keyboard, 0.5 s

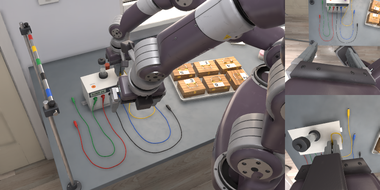R -90 710 875, -7 99 14, 90 0 44, 8. L -19 500 490, -18 90 40, 96 7 28, 94. Base. Camera 850, 0 69 72, 100 -1 0

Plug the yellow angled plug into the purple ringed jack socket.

R> f7 x8
